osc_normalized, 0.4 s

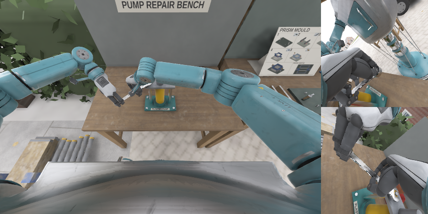R 479 131 203, 0 1 -100, 71 71 0, 6, tips 18 32 106, 18 62 108, 7 45 63. L 403 208 218, -9 -21 -97, 67 71 -21, 0, tips 17 -48 121, 19 -59 127, 2 -58 127. Base. Head 0 58. Camera 110 1 649, 53 0 -85, 0 -100 0

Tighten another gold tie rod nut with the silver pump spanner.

[-0.002, -0.004, -0.001, -0.013, -0.002, 0.017, 1.00, -0.001, -0.001, 0.008, 0.004, -0.008, -0.005, 0.000, 0.000, 0.000, -0.020, -0.021, 0.000, 0.003, -0.002, 0.037, 1.00, 0.000, 0.000, 0.000, -0.002, 0.005, -0.007, -0.004, -0.018, 0.011, 0.000, 0.000, 0.000, 0.000, 0.000]
